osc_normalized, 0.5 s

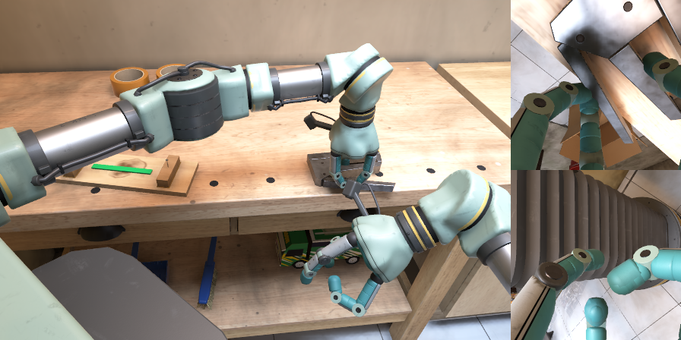R 392 -100 50, -57 59 -58, 40 -41 -82, 10, tips 0 0 146, 17 9 109, -17 10 108. L 653 -30 27, 9 -5 -99, 81 58 5, 35, tips 0 51 146, 2 -12 147, -6 -12 151. Camera 84 -230 527, 60 47 -64, 63 -78 2

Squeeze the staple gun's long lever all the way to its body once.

[0.000, 0.000, 0.000, 0.000, 0.000, 0.000, 0.86, 0.000, 0.000, 0.000, 0.000, 0.000, 0.000, 0.000, 0.000, 0.000, 0.000, 0.001, -0.023, -0.005, -0.001, -0.008, 0.43, 0.000, 0.000, 0.000, 0.000, 0.000, 0.000, 0.000, 0.000, 0.000]
